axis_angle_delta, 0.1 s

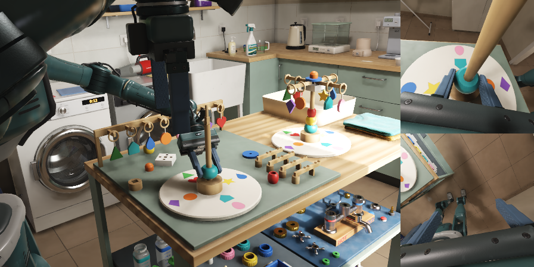R 339 -271 1237, 0 0 -100, 0 -100 0, 110. L 511 141 932, 7 -79 -61, -100 -9 0, 46. Base. Camera 252 -735 1372, 25 91 -34, 96 -28 -5

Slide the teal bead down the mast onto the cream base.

right position: 0.0 0.0 0.0
left position: 0.0 0.0 -0.8; rotation: 0.75 -0.66 0.07 0.1; gripper: 3.6
base: 0.0 0.0 0.0
